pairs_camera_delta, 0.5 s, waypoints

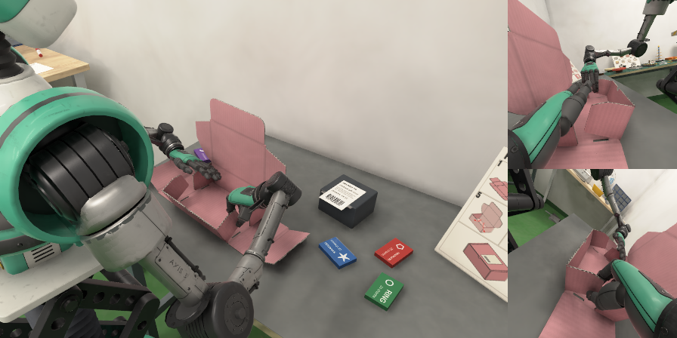R -43 141 1007, -12 74 66, -72 -52 46, 0, tips 14 44 123, 17 55 125, 5 56 127, -13 48 122, -28 51 110. L -195 63 1137, 12 98 -14, -79 18 59, 29, tips 55 -104 74, 26 -143 97, 4 -153 102, -18 -145 98, -40 -123 84. Base. Camera 1510, 0 -83 -56

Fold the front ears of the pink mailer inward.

R: position x=+12 y=+14 z=+25 rotation rx=-4.7 ry=-1.6 rz=+3.3 grip=+1 thumb thumb_x=+4 thumb_y=+26 thumb_z=-13 index index_x=+3 index_y=-18 index_z=-8 middle middle_x=+0 middle_y=-15 middle_z=-8 ring ring_x=+0 ring_y=+0 ring_z=+0 little little_x=+0 little_y=+0 little_z=+0 | L: position x=-1 y=+4 z=+2 rotation rx=-1.4 ry=-0.7 rz=+1.1 grip=-1 thumb thumb_x=-1 thumb_y=+0 thumb_z=+0 index index_x=+0 index_y=+0 index_z=+0 ring ring_x=+0 ring_y=+0 ring_z=-1 little little_x=-1 little_y=+1 little_z=+1 | base forward=+0 left=+0 turn_left=+0.0
